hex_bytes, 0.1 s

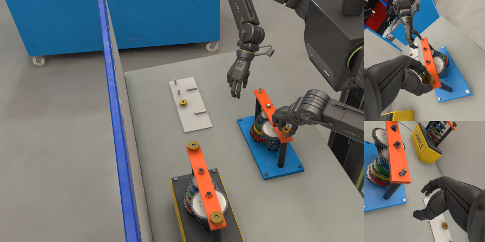R 141 912 1081, 0 100 0, -54 0 -84, 48, tips 13 9 105, 20 69 105, 5 70 105, -8 34 56, -18 33 50. L 248 859 820, 0 100 0, 45 0 -89, 22, tips 13 -23 104, 20 -59 105, 5 -57 105, -9 -35 47, -19 -35 43. Base. Camera 1047, -6 70 72, 100 8 0

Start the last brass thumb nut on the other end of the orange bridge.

80080080080080080065E800800800800800800800800800800800800800800800800800800800800800E72800800800800800800800800800800800800800800800800800800
